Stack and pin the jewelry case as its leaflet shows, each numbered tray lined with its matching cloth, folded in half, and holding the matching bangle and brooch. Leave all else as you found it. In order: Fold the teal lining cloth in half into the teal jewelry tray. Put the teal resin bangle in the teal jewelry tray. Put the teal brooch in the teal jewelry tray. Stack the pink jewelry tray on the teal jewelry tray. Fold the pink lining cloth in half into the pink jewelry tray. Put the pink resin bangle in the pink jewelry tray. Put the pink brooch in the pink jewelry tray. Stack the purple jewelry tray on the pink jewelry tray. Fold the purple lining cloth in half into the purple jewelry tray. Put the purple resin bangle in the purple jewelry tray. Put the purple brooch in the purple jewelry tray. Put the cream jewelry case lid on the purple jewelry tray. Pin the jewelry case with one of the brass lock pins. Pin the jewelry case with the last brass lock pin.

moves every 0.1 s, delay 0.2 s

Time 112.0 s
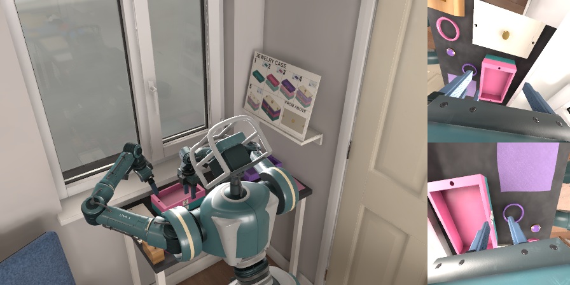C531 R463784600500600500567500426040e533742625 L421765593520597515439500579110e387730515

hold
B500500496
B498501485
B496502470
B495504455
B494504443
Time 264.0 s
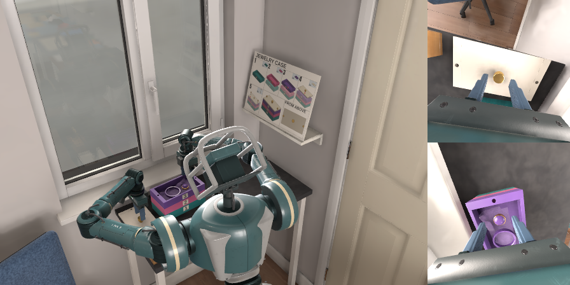C531 R461776626497600498560500420056e534730605 L408799583500600500442500582046e381744513

R518495512497500503509 L501507500500500500496
R518495512498501503500 L500507500
R518496512498501503509 L500507500
R517497512497500503500 L500505500
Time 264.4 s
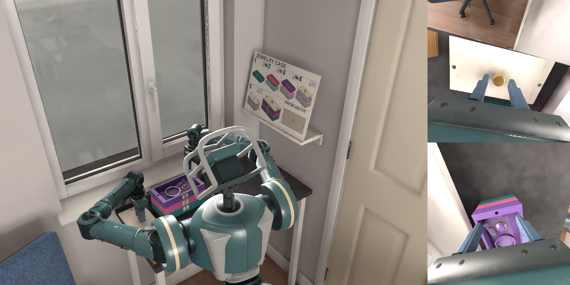C531 R468774631492600494560500420073e542730607 L408802583500600500442500581042e381746513

R517498512497500504510 L500504500
R518499512497501504500 L500503500
R518499512497501504510 L500503500
R517500513497501504500 L500503500
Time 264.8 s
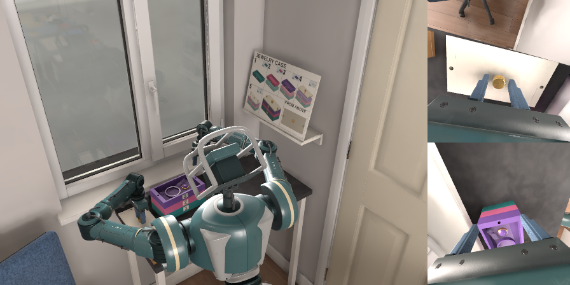C531 R476773636487599490559500419092e550731607 L408804583500600500442500581042e381746513

R517500513497500504510 L500502500500500500497
R517500512498500503500 L500502500500500500497
R515500510498501503500 L500502500
R510500507
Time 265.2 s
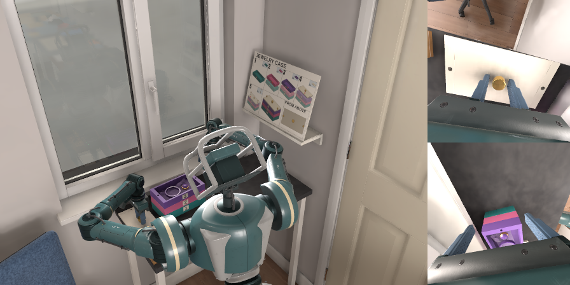C531 R483773641481597486559500419110e556733608 L408805583500600500442500581039e381747513

R505500504499500501500 L500501500
hold
hold
hold
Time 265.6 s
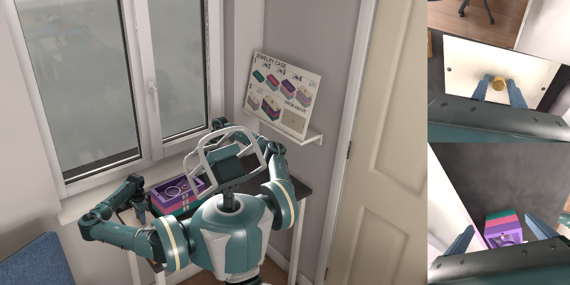C531 R486773643479597485558500419110e558733608 L408806583500600500442500581039e381747513

L500500500500500500461
hold
hold
hold
hold
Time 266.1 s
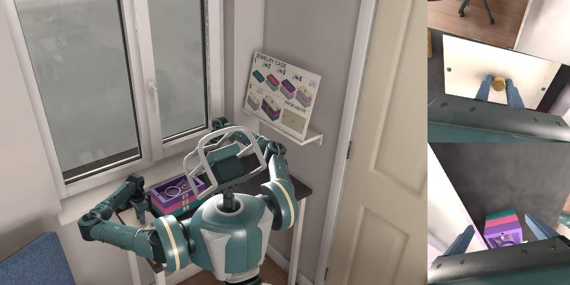C531 R486773643479597485558500419110e558733608 L408806583500600500442500581026e381747513

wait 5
L500498500
L500494500
L500485500
L500477500
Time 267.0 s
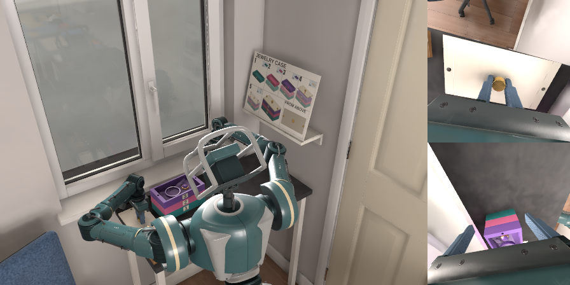C531 R486773643479597485558500419110e557733608 L408805583500600500442500581025e381747513

L499472500
L499470500
L500469500e499484500
L500470500
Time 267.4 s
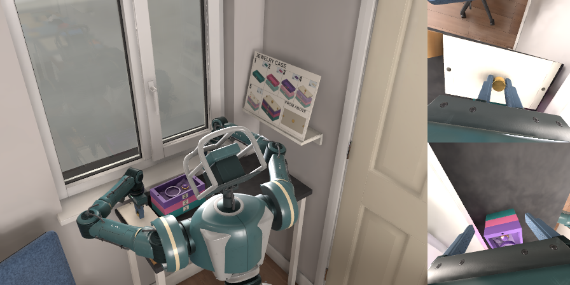C531 R486773643479597485558500419110e557733608 L407794583500600500442500581025e381743512

L499470500
L500471500
L503473502500498500500
L506477504500494500500
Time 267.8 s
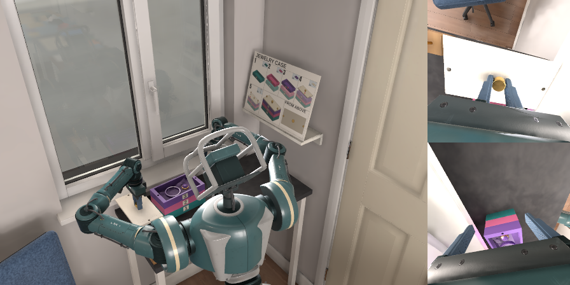C531 R486773643479597485558500419110e557734608 L407781583500600500442500582025e381737513

L510481507501490500500
L513485510501488500500
L514488511500486500500
L514490511500486500500
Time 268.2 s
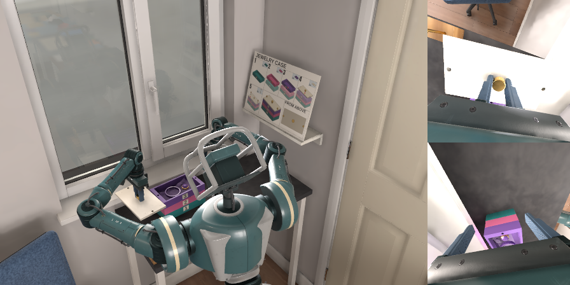C531 R486773643479597485558500419110e557734608 L411773586500600501432500573025e383733517

L514493511500486500500
L513496510500486500500
L512498509500486500500e507496510
L512499509501486500500e507496510
